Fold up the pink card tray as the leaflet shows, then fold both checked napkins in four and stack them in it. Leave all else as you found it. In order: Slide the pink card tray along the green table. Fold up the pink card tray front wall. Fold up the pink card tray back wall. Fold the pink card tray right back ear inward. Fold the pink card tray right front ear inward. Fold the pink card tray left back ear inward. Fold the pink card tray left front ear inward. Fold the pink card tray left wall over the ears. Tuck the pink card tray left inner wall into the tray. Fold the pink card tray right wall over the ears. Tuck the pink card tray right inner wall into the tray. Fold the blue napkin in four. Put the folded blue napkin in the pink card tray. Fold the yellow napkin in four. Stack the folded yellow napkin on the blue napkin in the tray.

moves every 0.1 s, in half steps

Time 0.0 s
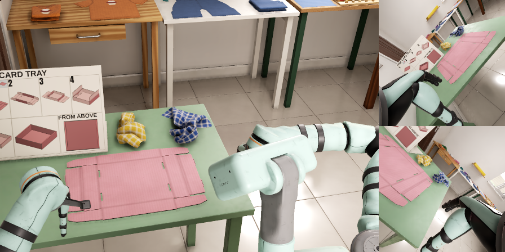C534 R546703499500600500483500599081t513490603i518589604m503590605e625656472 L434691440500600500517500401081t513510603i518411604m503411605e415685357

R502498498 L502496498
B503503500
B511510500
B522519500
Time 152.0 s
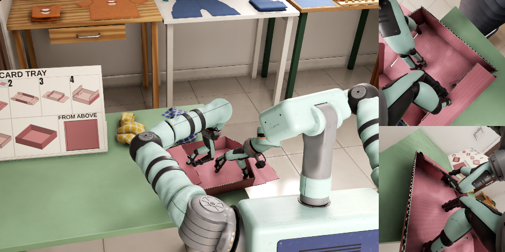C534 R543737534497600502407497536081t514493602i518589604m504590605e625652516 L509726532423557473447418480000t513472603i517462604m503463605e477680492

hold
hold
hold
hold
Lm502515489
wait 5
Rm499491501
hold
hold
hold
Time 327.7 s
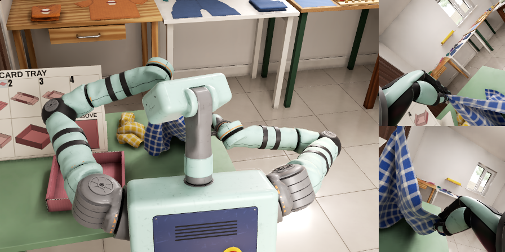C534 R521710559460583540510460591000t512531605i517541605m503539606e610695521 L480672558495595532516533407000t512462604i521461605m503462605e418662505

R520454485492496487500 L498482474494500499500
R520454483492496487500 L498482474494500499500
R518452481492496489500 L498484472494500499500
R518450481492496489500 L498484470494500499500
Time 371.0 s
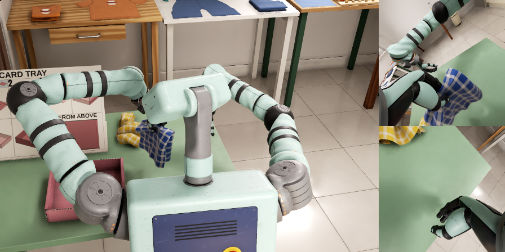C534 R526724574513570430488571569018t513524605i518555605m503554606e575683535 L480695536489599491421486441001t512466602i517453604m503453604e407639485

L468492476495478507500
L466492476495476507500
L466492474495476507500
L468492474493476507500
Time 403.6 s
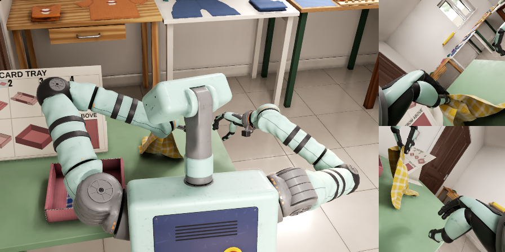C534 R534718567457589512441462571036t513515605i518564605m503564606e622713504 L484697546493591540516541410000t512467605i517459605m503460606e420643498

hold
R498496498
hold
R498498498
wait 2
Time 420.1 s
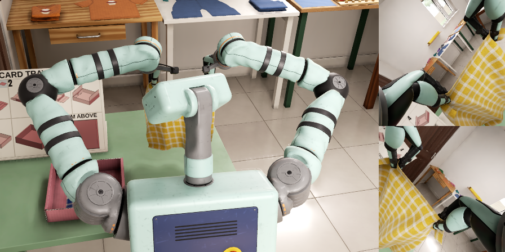C534 R521663559494599516464483592000t513533606i519540605m502538605e602645517 L479663552499599517502517401000t512467605i518459605m502460606e413636488

L494496497i500503499
L494496497500496500500
L494496497
L494496497500496502500m501503499
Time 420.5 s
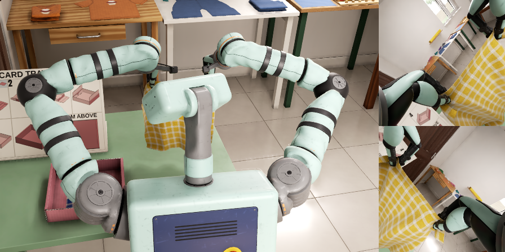C534 R520663559494599516464483592000t513533606i519540605m502538605e602645518 L477663552499599517505517402000t513467605i518459605m502460606e413636487

L491498495500496502500
L493498495500496500500i499502499
L494496497
L494496497500498500500
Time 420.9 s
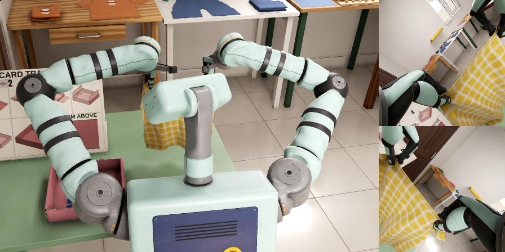C534 R520663559494599516464483592000t513533606i519540605m502538605e602645518 L476663551498599517507517402000t513468605i518459605m503460606e412635487

hold
hold
hold
hold
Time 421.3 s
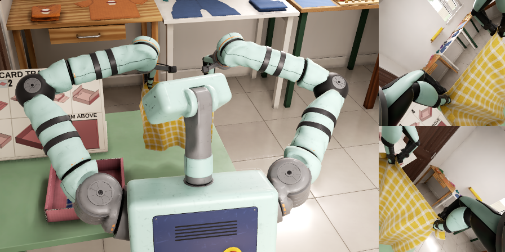C534 R520663559494599516464483592000t513533606i519540605m502538605e602645518 L476663551499599517508517402000t513468605i518459605m503461606e412635487

hold
hold
hold
hold
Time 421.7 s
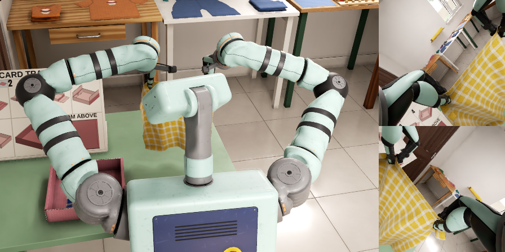C534 R520663559494599516464483592000t513533606i519540605m502538605e602645518 L476663551498599517508517402000t513468605i518459605m503461606e412635487

hold
hold
hold
hold
Lt500494499
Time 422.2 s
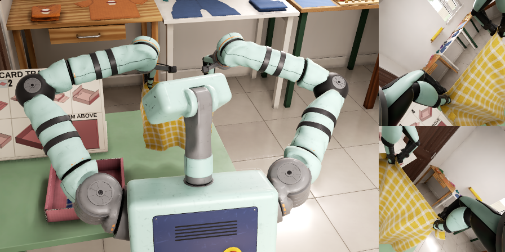C534 R520663559494599516464483592000t513533606i519540605m502538605e602645518 L476663551498599517508517402000t513468605i518459605m503461606e412635487

hold
hold
hold
L496498499
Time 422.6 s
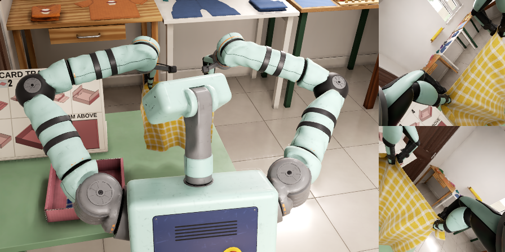C534 R520663559494599516464483592000t513533606i519540605m502538605e602645518 L476663551498599517508517402000t513468606i518459605m503460607e412635487

hold
L494498497
hold
L495498497
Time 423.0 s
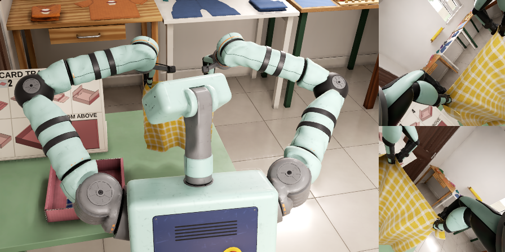C534 R520663559494599516464483592000t513533606i519540605m502538605e602645518 L475663551499599517508517402000t514468606i518458605m503461606e412635486

L494498497
hold
L494498497
hold
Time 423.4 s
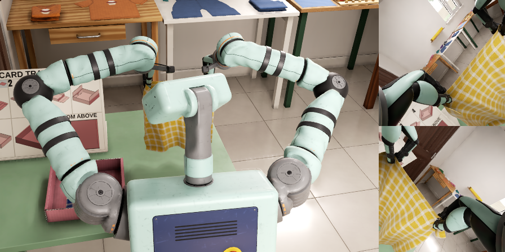C534 R520663559494599516464483592000t513533606i519540605m502538605e602645518 L474663551499599517508517402000t515468606i518458605m503462606e411636486

hold
L496498499
hold
hold
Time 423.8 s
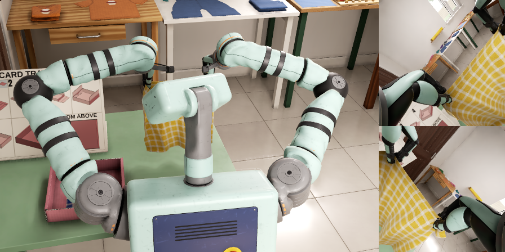C534 R520663559494599516464483592000t513533606i519540605m502538605e602645518 L474663551499599517508517402000t515468606i518458605m503463605e411636486

hold
hold
hold
hold
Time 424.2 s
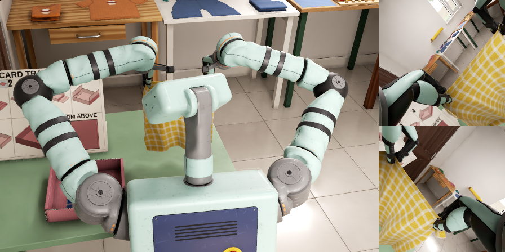C534 R520663559494599516464483592000t513533606i519540605m502538605e602645518 L474663551499599517508517402000t515468606i518458605m503463605e411636486

hold
hold
hold
hold
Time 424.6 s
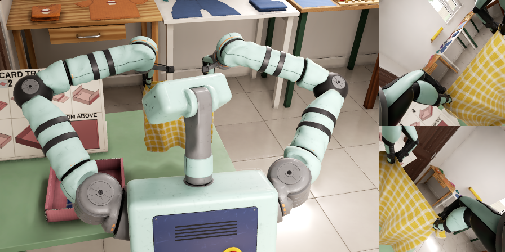C534 R520663559494599516464483592000t513533606i519540605m502538605e602645518 L474663551499599517508517402000t515468606i518458606m503463605e411636486

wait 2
L500498498t498490497i500506498m500501499
L504500497t499487495i499508497m500502498
L508498497
L508498499
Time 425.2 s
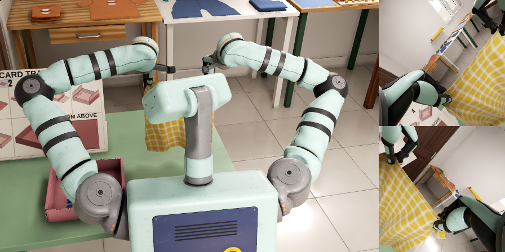C534 R520663559494599516464483592000t513533606i519540605m502538605e602645518 L475663551498599517508517402000t515468606i518458606m503464604e412635486

L508498501
L510498499
L510498499
L508498499
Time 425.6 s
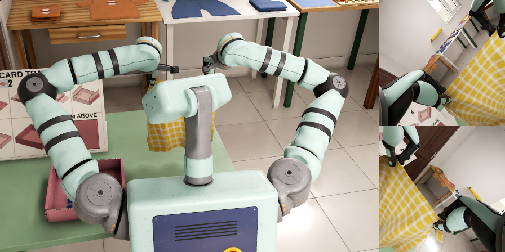C534 R521663559494599516464483592000t513533606i519540605m502538605e602645517 L477663552498599517508517402000t514468606i518458605m503464604e414635487

L506496499
Lt499487496
hold
hold
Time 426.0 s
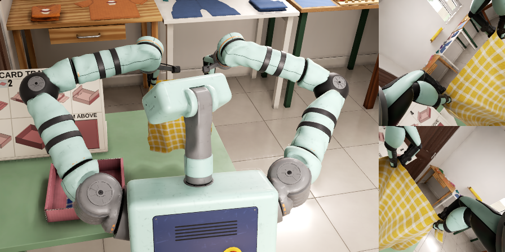C534 R521663559494599516464483592000t513533606i519540605m502538605e602645517 L478663552498599517508517402000t514468606i518458606m503464604e414635488

hold
hold
hold
hold
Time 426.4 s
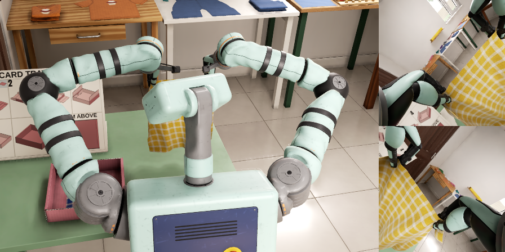C534 R521663559494599516464483592000t513533606i519540605m502538605e602645517 L478663552498599517508517402000t514467606i518458606m503464604e414635488

hold
hold
hold
hold
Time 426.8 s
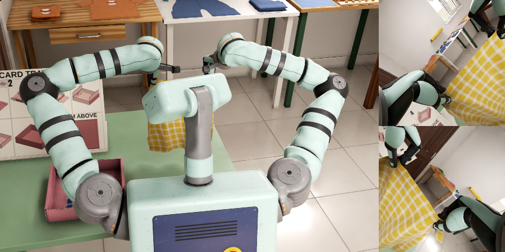C534 R521663559494599516464483592000t513533606i519540605m502538605e602645517 L478663552498599517508517402000t514467606i518458606m503464604e414635488

hold
hold
hold
hold
R498498512 L499498508502502500500
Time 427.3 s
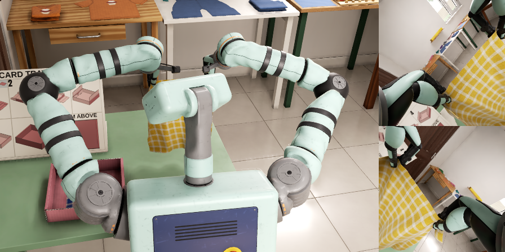C534 R521663559494599516464483592000t513533606i519540605m502538605e602645517 L478663552498599517508517402000t514467606i518458606m503464604e414635488

R495500525 L499498520
R496502527 L498500527502500498500
R498502527500502502500 L498502527
R499502524 L497502523
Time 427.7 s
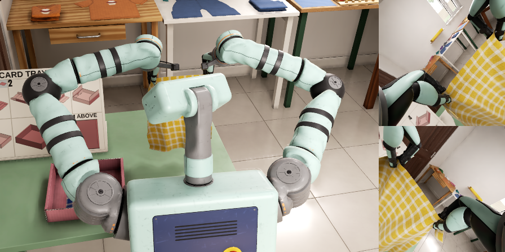C534 R520664564494599516464483592000t513533606i519540605m502538605e600647520 L478664557499598517507517402000t514467606i518458606m503464604e415637490

R499502522 L499500522
R499502522502502500500 L499502522
R499504522 L499504522502498498500
R499504522500502502500 L497504523
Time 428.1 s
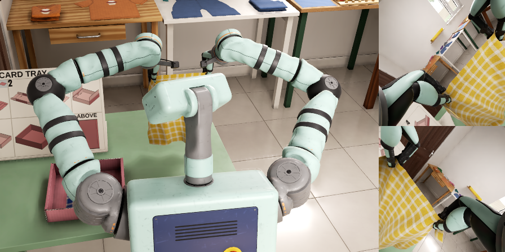C534 R520665571494598516466483592000t513533606i519540605m502538605e599649521 L477665564500598518508518402000t514467606i518458606m503464604e417639493

R499504522 L497504523
R499504520500502502500 L499504522
R499504520 L499506522
R497506523500502500500e489502506 L499506522500500498500
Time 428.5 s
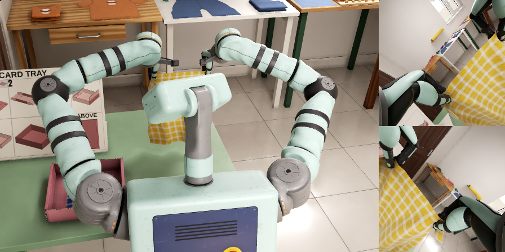C534 R519667577492598516467483593000t513533606i519540605m502538605e597651523 L477667569500598518508518402000t514467606i518458606m503464604e418641496

R497508525e487504508 L499506524
R498508527502502502500 L497510525502498498500
R499510524500504502500 L497512525
R499514522 L499514522
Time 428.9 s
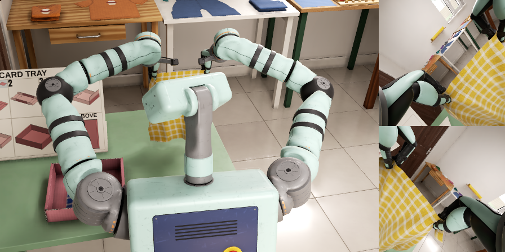C534 R519670583492599515469483594000t513533606i519540605m502538605e595652524 L477670575501598518509517402000t514467606i518458606m503464604e420644499

R499512518 L499512518
R499514510502502502500 L499514508
R502514500500502502500 L502514500500498498500
R505516489498502500500 L503516490
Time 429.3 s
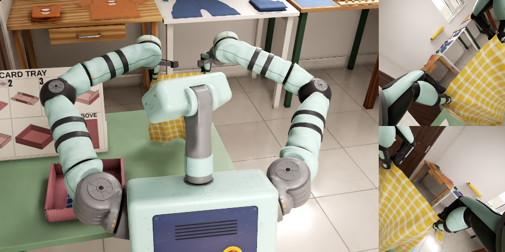C534 R519674586492598515471483594000t513533606i519540605m502538605e595654525 L477674578502598517510517402000t514467606i518458606m503464604e421646500

R503518481498502500500 L503518481
R503516479498502500500 L503516479498500498500
R505510479496504501500 L503512477496498499500
R505508475 L505508475496498499500
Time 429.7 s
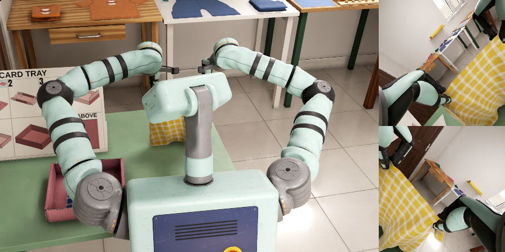C534 R520678582492599514473485595000t513533606i519540605m502538605e597655525 L478678574503599516511516402000t514467606i518458606m503464604e419646499

R504506473498502498500 L505504475
R504504473496502499500 L504504473498500498500
R504504471 L504504471496500499500
R504504471496500501500 L504504471496500499500
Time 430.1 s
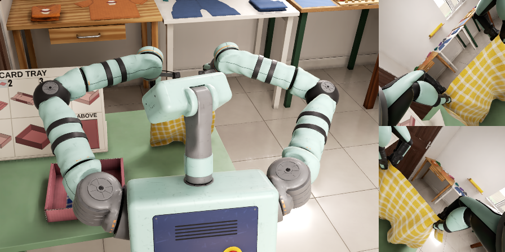C534 R521680576492599512474486596000t513533606i519540605m502538605e600654523 L479680569504599514512513402000t514467606i518458606m503464604e417646498

R504504473496502501500 L506504471496500499500
R506504473496502501500 L504504471
R504506473496502499500 L504506473496498499500
R504506473496502499500 L504508473
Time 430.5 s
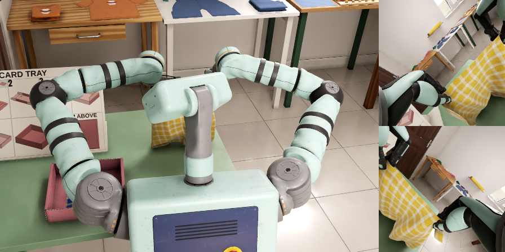C534 R522682571492599509475489596000t513533606i519540605m502538605e602653522 L480681563505599511512511401000t514467606i518458606m503464604e416645496

R504506473496502501500 L503508475496500499500
R504508473496502501500 L503508475496500499500
R505508475496500499500 L504508473496498499500
R505508475494502499500 L504508473496498499500
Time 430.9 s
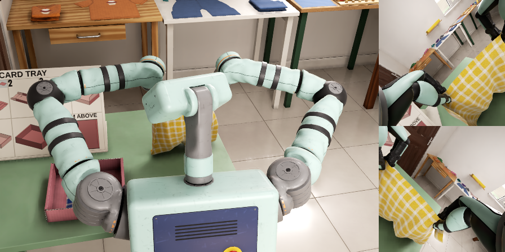C534 R523684566492599507476491597000t513533606i519540605m502538605e604653520 L480684558505599509513508401000t514467606i518458606m503463604e415644495

R505508475 L505508475496500499500
R503508475496502499500 L505508475496500499500
R503510475494500499500 L505508475496500499500
R503510475 L503510475496500499500
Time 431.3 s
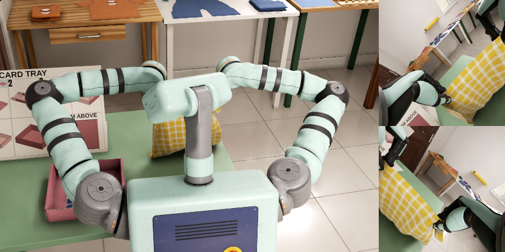C534 R524687560493600503477496597000t513533606i519540605m502538605e605653520 L482687552507600506513505401000t514467606i518458606m503463604e414644494

R505508475496502501500 L503510475494500501500
R505508475494502499500 L505510477494500501500
R505510475 L505510475496500499500
R505512475496500499500 L503512475496500499500
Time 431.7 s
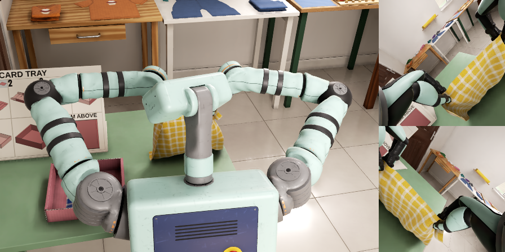C534 R525690555493600500478499598000t513533606i519540605m502538605e607652518 L483690547507600502513501401000t514467606i518458606m503463604e413643494

R503512475494500499500 L503512477494500499500
R503510477494500499500 L505510477494500499500
R503512477494500499500 L505512475494500499500
R505512477494500499500 L503512475494500501500
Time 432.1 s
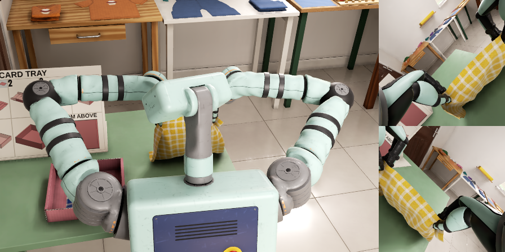C534 R526693550494600495478503598000t513533606i519540605m502538605e608652518 L483693542508600498513497401000t514467606i518458606m503463604e413643493

R505510477496500499500 L503512477494500501500
R503510477496500499500 L505512477494500499500
R503512477494500499500 L505512477
R503514477494500499500 L503512477496500499500
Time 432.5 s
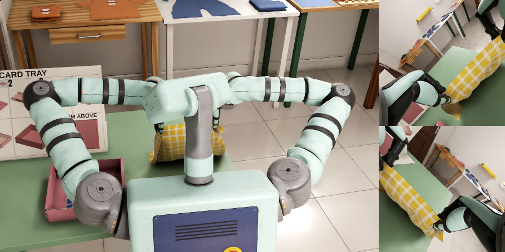C534 R527696545495599491478507597000t513533606i519540605m502538605e609653517 L484696537508600494513493401000t514467606i518458606m503463604e413643493

R503512477496500499500 L503512477494500499500
R503512477496500499500 L503514477494500499500
R503514477496500499500 L503514479
R503514477496500499500 L503514479496500501500
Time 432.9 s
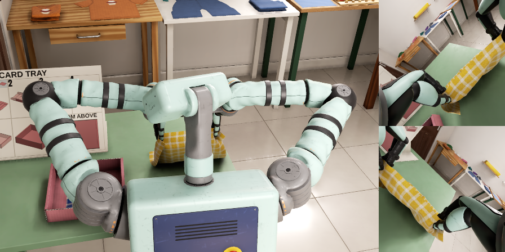C534 R527700540496599488478511597000t513533606i519540605m502538605e609653517 L485700533508599491513490401000t514467606i518458606m503463604e413644493

R505514479496500499500 L505514477494500499500
R505514479496500499500 L505514477
R503514477496500499500 L503514479496500501500
R503514477496500499500 L503514479496500501500
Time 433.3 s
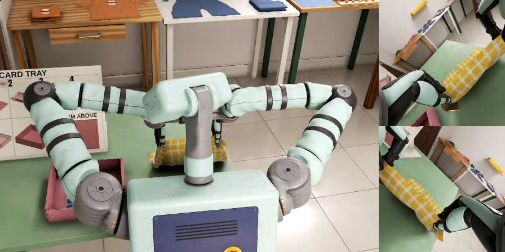C534 R528704536496599485478514597000t513533606i519540605m502538605e610654517 L486704528509599487513486402000t514467606i518458606m503463604e413644494

R503514479496500499500 L503514479496500499500
R503516479496500499500 L503514479496500499500
R501514482 L503514479
R502508488498500500500 L502508488498500500500
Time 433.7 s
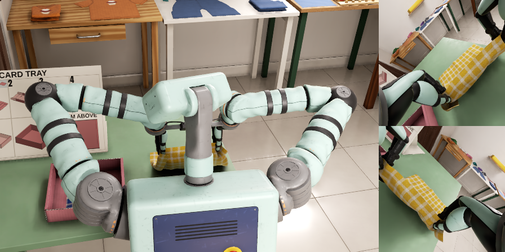C534 R529708531497598483478516596000t513533606i519540605m502538605e610655517 L487708524509598485513483402000t514467606i518458606m503463604e413645495

R501500494
L500498498
hold
hold
R498494500 L498494500500510502500
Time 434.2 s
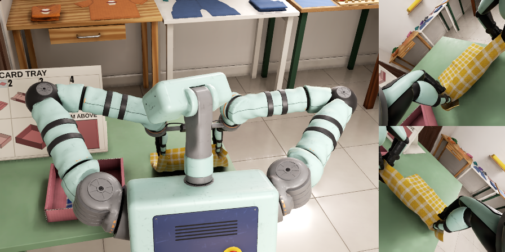C534 R529708531497598482478517596000t513533606i519540605m502538605e610655517 L487708524509598484513483402000t514467606i518458606m503463604e414645495

R499492504498500498500 L499492504501520504500
R499492504 L501490506501522504500
R499492504498500500500 L501490506500524502500
R499492504 L501492504500524502500
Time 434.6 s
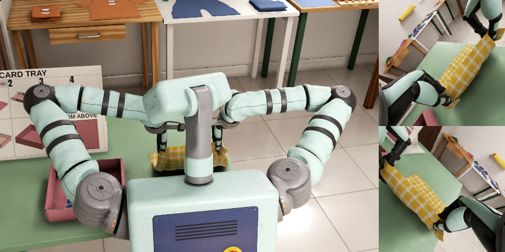C534 R529707532498598480478519596000t513533606i519540605m502538605e610655517 L487707525504598483497483402000t514467606i518458606m503463604e412647495

R499492504498500500500 L501492504501524504500
R499492504 L501490504501524504500
R499494504498500498500 L499490504501522504500
R499492504 L499490504501522504500
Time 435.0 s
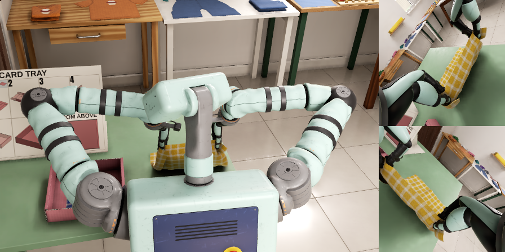C534 R529706534498598479479520596000t513533606i519540605m502538605e610654518 L486705527497599483480483404000t513467605i518458606m503463604e410650495

R499492504498500500500 L501492504501524504500
R499492504 L501492504501524504500
R499492504498500498500 L501492504501524504500
R499492504 L501490504501524504500
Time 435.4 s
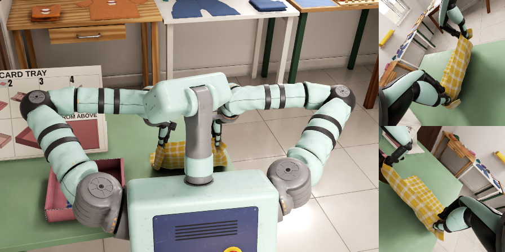C534 R528705535498597477479522595000t513533606i519540605m502538605e609654518 L486704528491598484463482409000t513467605i518458606m503463604e409652495

R499492504498500500500 L499490504501522504500
R499492504 L499492504501522504500
R499492504498500500500 L501492504501524504500
R499492504 L501490504499524504500
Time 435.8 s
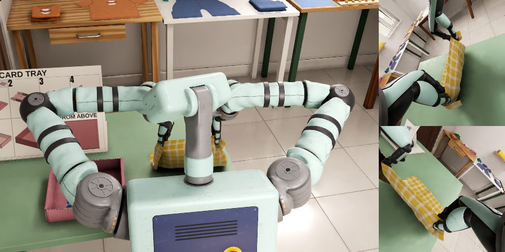C534 R528704537498597475479524595000t513533606i519540605m502538605e609654518 L486703530485598487448481417000t513467605i518458606m503463604e408654495

R499494504498500498500 L501490504499522504500
L500494502500512502500
R500496498
hold
hold
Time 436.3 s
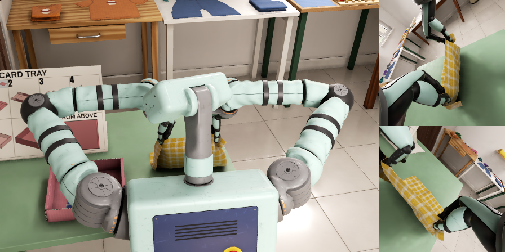C534 R528703537499597474479525595000t513533606i519540605m502538605e608654518 L486702531482598488440479423000t513467605i518458606m503463604e409655496

hold
R501500508496500501500 L499500506495498495500
R502504518492500501500 L500502514490498489500
R501506522492500499500 L500504516490498489500
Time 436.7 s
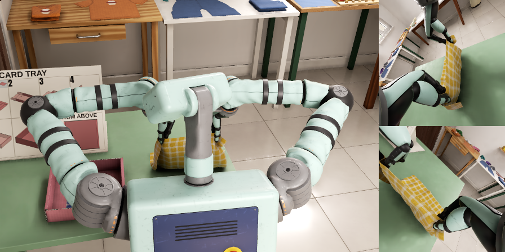C534 R528704539498596471479528594000t513533606i519540605m502539605e608655519 L486702532486598484440479423000t513467605i518458606m503463604e408656496

R501504522492500499500 L500504516490496489500
R503504520490500499500 L500504514490496487500
R502504518490500499500 L500502514490496487500
R502506518492500499500 L500504514488496488500
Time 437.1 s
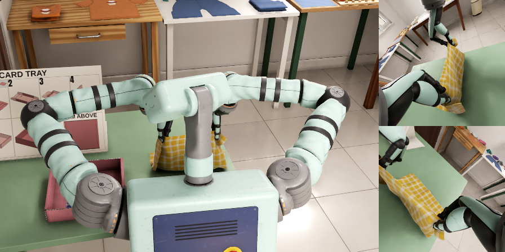C534 R529706544499593464479535591000t513533606i519540605m502539606e607657520 L487704536496597476440478423000t513467605i518458606m503463604e407660497

R503506520492500499500 L500504514488496488500
R502508518492500499500 L500504514490496487500
R500512514492502499500 L500504516490496487500m501502499
R500512512492502499500 L500508516488496489500
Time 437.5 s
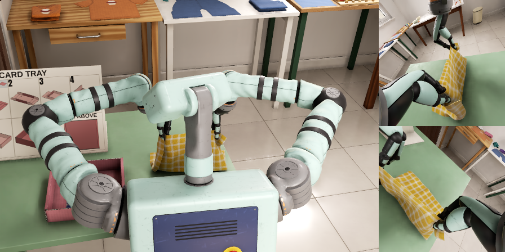C534 R529708548500590457479542589000t513533606i519540605m502539606e605659522 L487705539506594467440477423000t513467605i518458606m503463605e407664498

R502512514492502499500 L500510516489496491500
R502512514490500497500 L501516520487494494500
R502512514490500497500 L501520522485494496500
R502514514492502499500 L501522522486494498500
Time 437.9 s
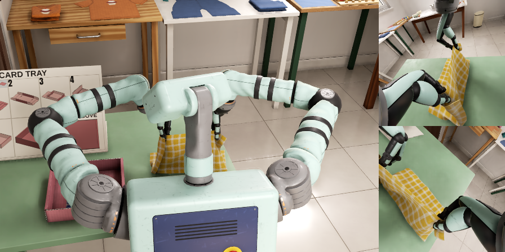C534 R529712552501586449481550585000t513533606i519540605m502539606e603661524 L488710545512589456442470424000t513467605i518458606m503462605e409668501

R500514512492502499500 L503522522486494498500
R502512512492502499500 L503522522486494498500
R502510512492502499500 L501520520486494498500
R501506506 L499512510
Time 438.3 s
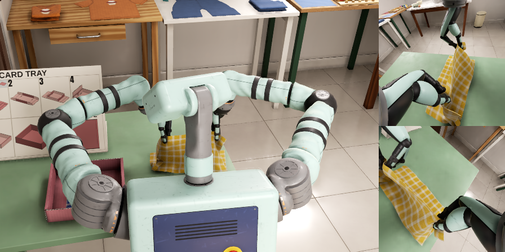C534 R530715555500583444482555581000t513533606i519540605m502539606e601664526 L488715549515583446445462426000t513467605i518458606m503462605e414672504

R500500500
hold
hold
hold
hold
